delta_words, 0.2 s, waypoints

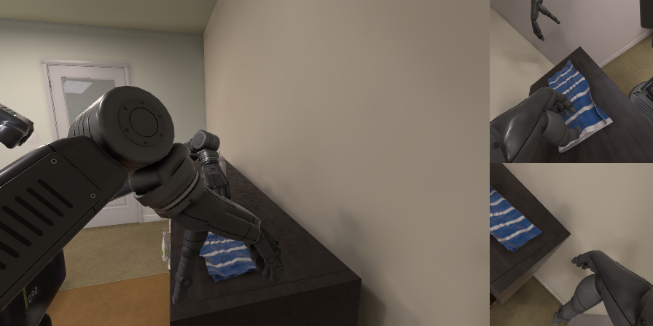R -26 215 290, 0 100 0, 88 0 47, 96, tips 15 -12 123, 21 106 124, 4 106 125, -12 107 121, -28 103 103. L -107 293 725, 0 100 0, -35 0 94, 27, tips 15 -26 124, 21 -68 125, 4 -68 125, -13 -69 122, -27 -71 109. Camera 346, 0 20 98, 100 0 0

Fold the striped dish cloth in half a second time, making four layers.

R right 0t501500500i500499500m500500500r500500500l500502500 L right 1 down 24 near 2 tipaway 0 close 1t500500500i500500500m500500500r500500500l500500500
